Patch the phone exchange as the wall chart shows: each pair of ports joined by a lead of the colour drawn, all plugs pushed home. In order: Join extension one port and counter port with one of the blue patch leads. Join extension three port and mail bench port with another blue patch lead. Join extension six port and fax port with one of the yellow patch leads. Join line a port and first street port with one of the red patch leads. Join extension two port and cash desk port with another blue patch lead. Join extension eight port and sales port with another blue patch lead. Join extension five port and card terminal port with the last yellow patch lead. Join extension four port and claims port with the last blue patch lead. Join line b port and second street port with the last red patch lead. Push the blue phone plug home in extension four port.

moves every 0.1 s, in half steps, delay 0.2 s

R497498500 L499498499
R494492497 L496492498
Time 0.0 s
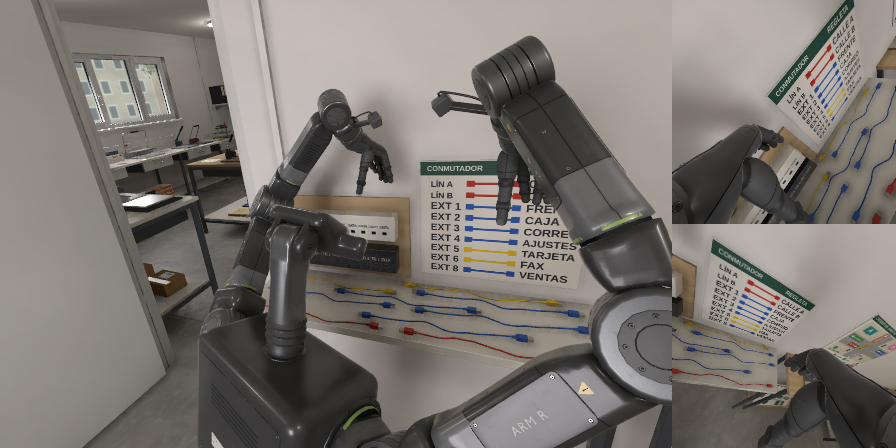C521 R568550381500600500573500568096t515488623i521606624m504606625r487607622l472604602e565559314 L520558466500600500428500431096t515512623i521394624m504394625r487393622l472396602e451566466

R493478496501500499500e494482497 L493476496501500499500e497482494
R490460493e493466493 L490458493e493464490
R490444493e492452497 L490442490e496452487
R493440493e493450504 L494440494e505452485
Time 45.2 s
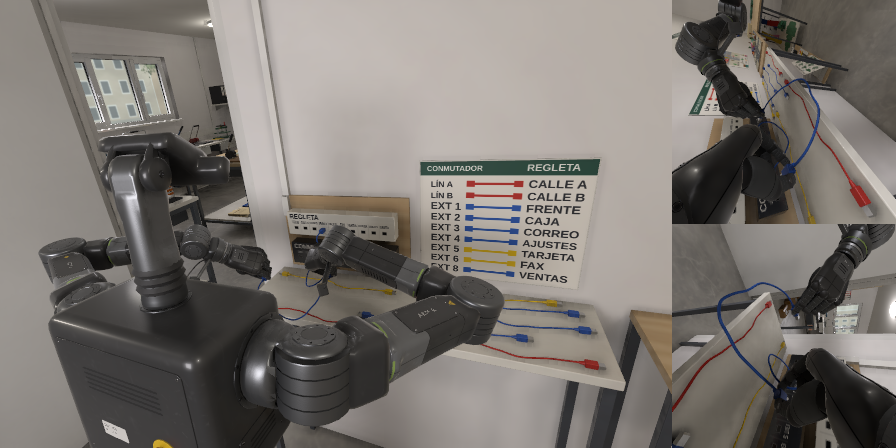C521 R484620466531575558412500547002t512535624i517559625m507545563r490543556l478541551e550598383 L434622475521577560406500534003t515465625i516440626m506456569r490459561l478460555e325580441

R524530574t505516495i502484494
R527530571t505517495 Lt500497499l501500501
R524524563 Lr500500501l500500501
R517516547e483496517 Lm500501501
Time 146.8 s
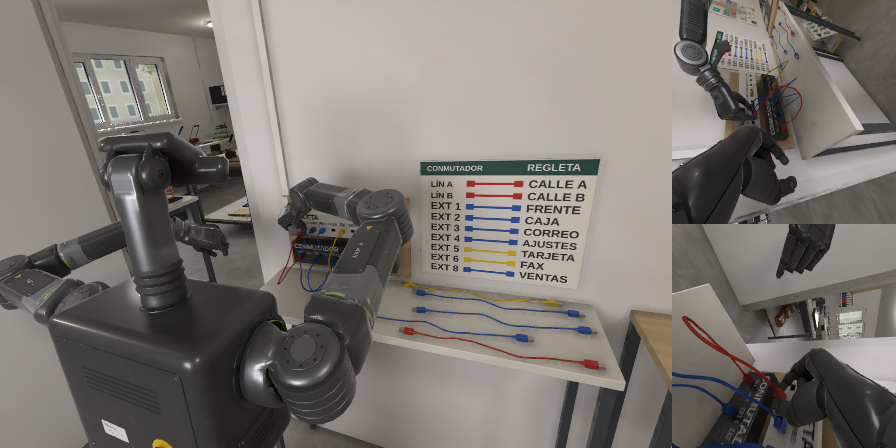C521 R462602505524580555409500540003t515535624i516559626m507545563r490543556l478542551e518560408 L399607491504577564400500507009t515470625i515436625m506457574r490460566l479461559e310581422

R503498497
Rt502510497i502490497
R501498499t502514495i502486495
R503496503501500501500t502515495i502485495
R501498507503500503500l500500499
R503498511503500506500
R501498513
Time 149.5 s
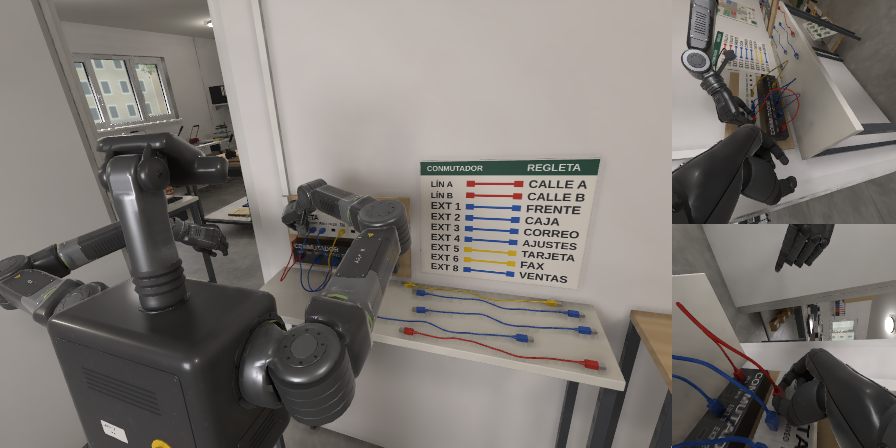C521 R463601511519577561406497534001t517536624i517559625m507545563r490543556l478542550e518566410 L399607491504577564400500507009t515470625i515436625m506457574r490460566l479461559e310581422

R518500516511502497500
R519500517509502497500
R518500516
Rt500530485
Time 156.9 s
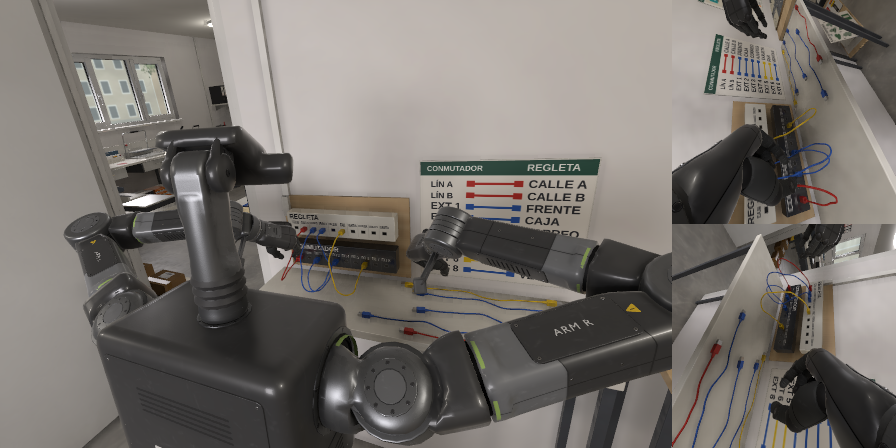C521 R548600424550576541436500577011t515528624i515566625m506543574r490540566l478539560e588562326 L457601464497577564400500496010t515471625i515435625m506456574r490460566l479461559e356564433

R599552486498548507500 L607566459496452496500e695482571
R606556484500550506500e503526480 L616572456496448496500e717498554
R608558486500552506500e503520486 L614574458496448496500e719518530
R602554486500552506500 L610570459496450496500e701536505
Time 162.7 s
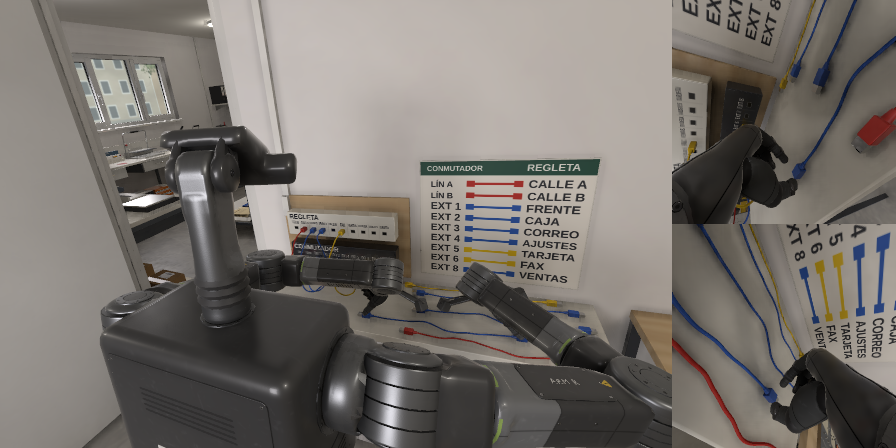C521 R596644419549584478540500591013t515527624i515566625m506543575r490540566l478539560e588605333 L509643454451584522459500409013t515473625i515433625m506456574r490460566l479461559e446599441

R497510500
L497504500
Lt501501500
Rt501499501i500501501
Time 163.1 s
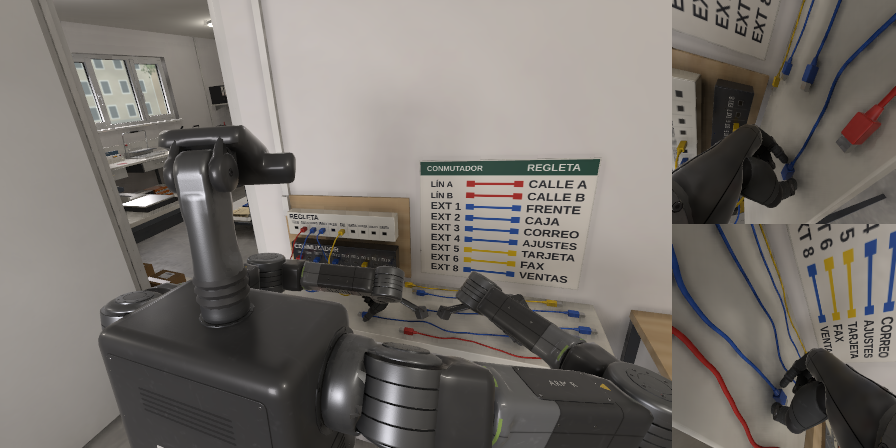C521 R596647419550584479540499592013t514527624i515566625m506543575r490540566l478539560e587606332 L509647453451584522459500409013t514472625i515433625m506456574r490460566l479461559e446601440

Rt502499501
Rt501504501i500496501 Lt501494500i500505500
Rt501505500i500495500
Rt501506500i501494500 Li501505500
Rt501507499i501493499 Lt501494500i501507500
Rt502508498i502490497
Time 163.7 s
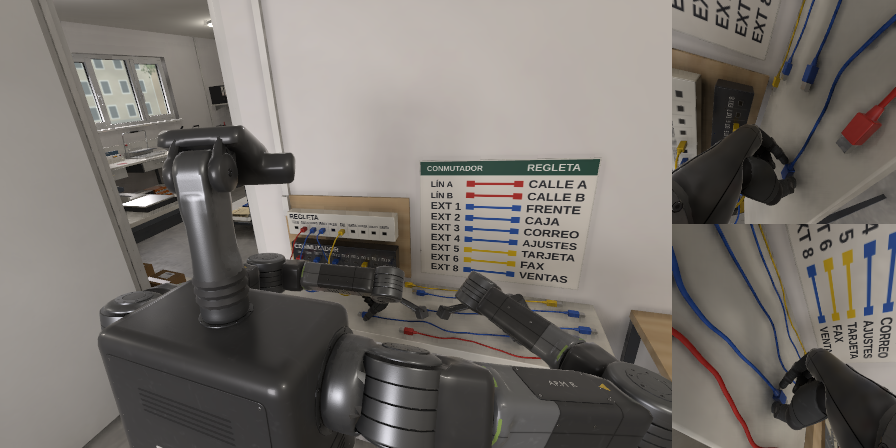C521 R596647419550584479540499592010t514529625i515565626m506543574r490540566l478539560e587606332 L509647453451584522459501409009t514470625i515435626m506456574r490460566l479461559e446601440

Rt503523491i505474490m500500497r500501498l501501498 L497500497t502484495i503518494m500500498r500500499l500500499
R496500496t504527488i506470486r500500497 L497496497t502478492i504524491m500500497r500500497l501500497
R493492496t504529486i505468484m500500497l501500497 L500486497t501488496i502514495m500500497
R490480496t506529486i501467483m500500497r500500497l501500497 L500474497t501489497i502511497m500500497r500500497l501499497e506480503
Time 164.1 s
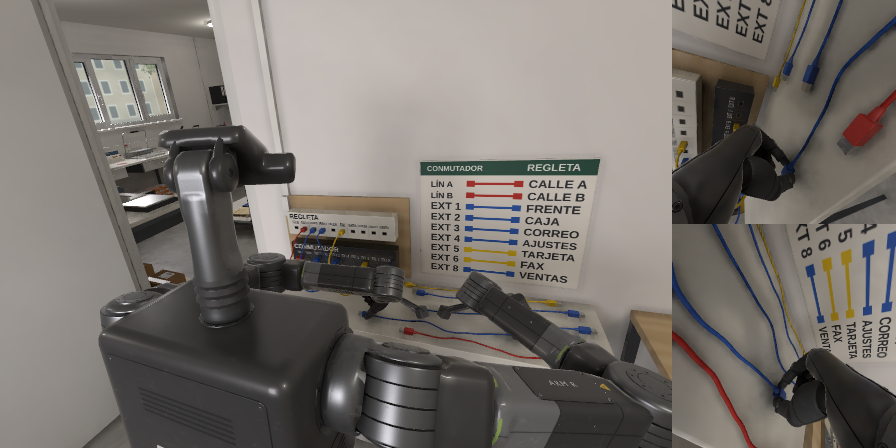C521 R597647419551584479540498591000t515537623i520560625m506543573r490540565l479539559e587606332 L509647453451584523459501409001t515464624i515440626m507456573r490460566l478461559e446601440

R492452497t507527488i504471486m500500497r500500497 L500462494t501493498i501507498m500500497r500500497l501499497e507462504
R489432494500498500500t507519492i504478491m500500497r500500497l500500498 L497456489500502500500t501494498i501506498m500500497e506458506
R486420488500494500500t505511496i502487495m500500497r500500497l500500498 L495454483500506500500t501495498i501505498m500500497r500500497l500499498e503458506
R484422477499484499500t504508497i500489496m500500497l500500498 L492458477501516501500m500500497r500499498e496452510
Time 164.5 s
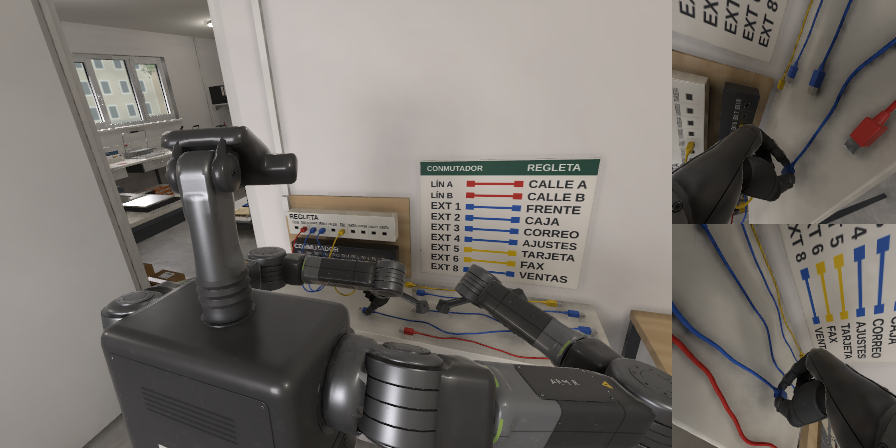C521 R595642419550584479540500592000t513537623i516559625m506543569r490540561l479539555e588605332 L510642453451584522459500409002t515465625i516440626m507456570r490460562l479460555e447598441

R478428468500470497500i499490497m500500497r500501497l500501498 L489462471501528501500t501494498m500500499e487436512
R473440460499456496500m500500497l500501498 L488464464503544503500t501491498i501509498m500500499r500499499e474436516
R467452454499442496500t502512496i502488496 L484464460504558504500t501488497i501512497m500500498r500499499l500500499e463446519
R454464461500436494500t502515495i503484494m500501498r500501499l500501499 L475466465503564506500m500500497r500499498l500499498
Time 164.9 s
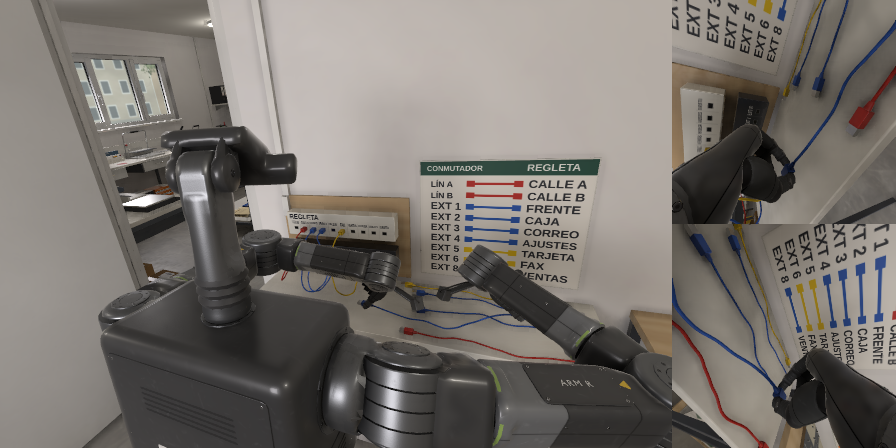C521 R592627414554583486526499597002t516535623i516560625m506544566r490540558l479540553e589599327 L509634448454583530446501416002t515465624i516439625m507456567r490459559l479459554e445587443

R440472477500438494500t501518494i503482493l500501499 L465468481503562503500
R422480502500446494500t502521492i504479491m500501499 L450468503503554503500t501491497i501509497m500499498r499499498
R405486527500454497500t502524491i504476490r499501499 L433472522503544503500t501492497
R390488544500460497500t502521492i504478491 L421474536501538501500t501495498i501506498m499500500
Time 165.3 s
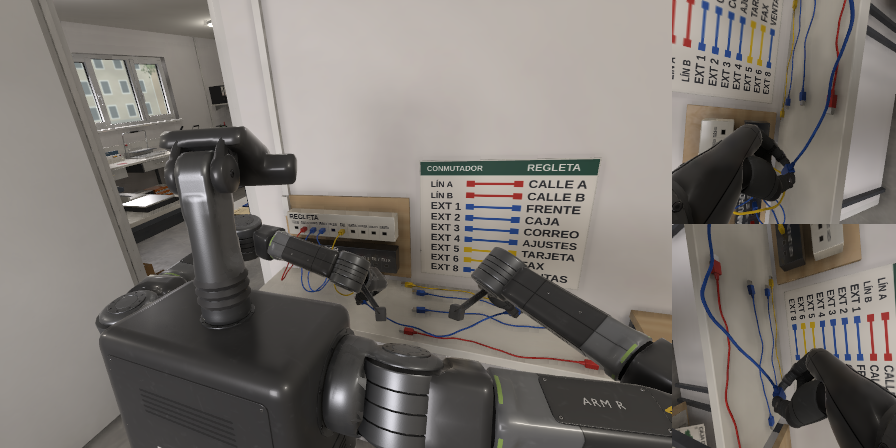C521 R582620408559580510483500599001t516536623i516559625m506544563r490541557l478541551e589590310 L504628443469581550415501447001t515464625i515440626m507456564r490458558l478459552e434578448

R383490551501466499500t501513496i499486495m500501499l500501499 L417474543503534500500t501495499i501505499m500501502r500500501l500501501
R380490554503466497500t502508497i495488495r500501499 L414472546506532500500t501493498m500501503r500501502l500501502
R380492554503468497500t507506498 L413474544504532502500t501492498i501506498
R383492554502468496500t508507498i497490496 L414474543503532500500t501493498r500500501
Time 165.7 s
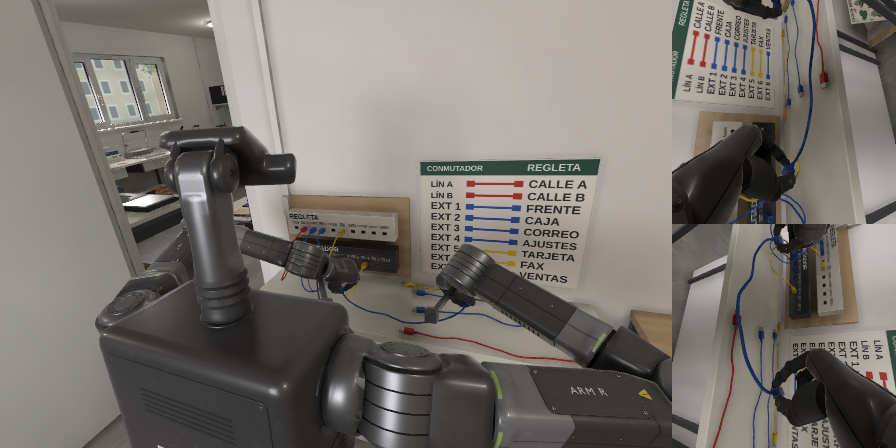C521 R563618417556579525460500592000t513538623i528557625m506545563r490542556l478542551e590594321 L491623450481580558405501468003t515465624i516440626m506456564r490458557l478459552e408575453

R383492554502468496500t505510497i500493498e474520615 L414474543503532500500
R381492555503468497500t502512496i501492497 L413478544503530500500
R385494557503472497500t500513496i501491497 L414486540501528501500t501491497i501510497m500500499
R392500558501474499500t499512497 L418496536501526501500t501488496i502512496m500499498r500499498l501499499
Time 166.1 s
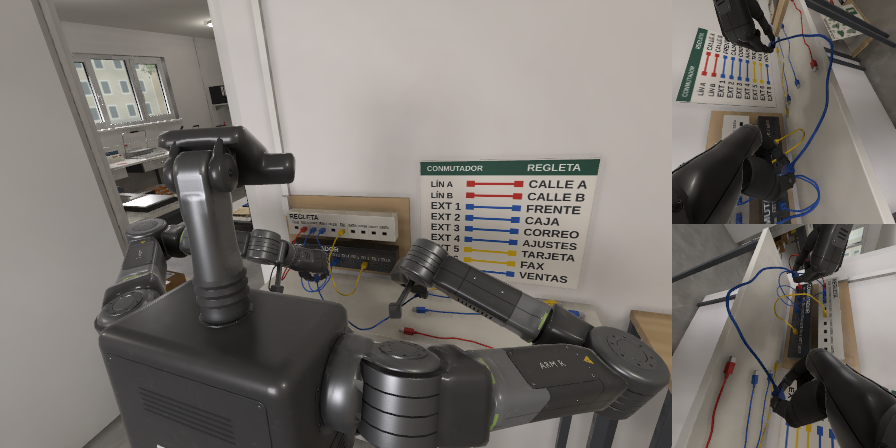C521 R536616430550577540438500578003t519534624i516559625m506546562r490543556l478542550e587601344 L472617460496578563400501494002t515464624i516439626m507456566r490458559l478459553e377575447

R395502561501476499500i502488496 L420500532503524500500t501487496i502514496l501499498
R399504563503478500500t500513496i502486496 L423506529501520499500t502485495i503516495m500499498r500499498l500499498
R398506564503480500500t500512496i502488496 L422510528500520500500t501490497i501511497m500500498r500499498
R402504563503480500500 L424510528500520500500t501492498i501508498
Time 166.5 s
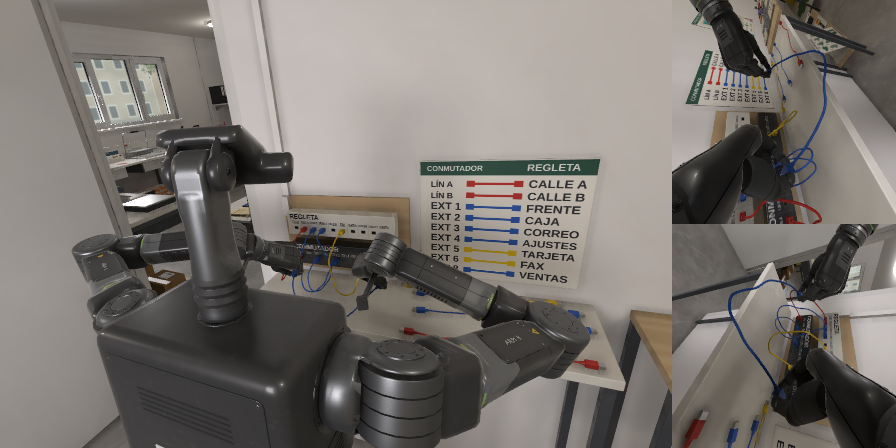C521 R514617443543576548425500566003t517535624i516560625m506546562r490543555l478542550e577604366 L456617468508577564401500511002t515464624i516440626m507455565r490457557l479458552e354577433

R402504563503480500500t500513495i502486495 L424510528501520501500t501494498i501507498r499500500
R404506564503480500500t500515495e432494568 L424510528501520501500i501506498m500500501r500501501l501501501
R404506564503480500500t501516494i503484494 L424510528499520501500t501495498m500501502r500501502l501501502
R409506564503482500500t501518493i503482493 L427510525500518500500i500505499m500501503r500501502
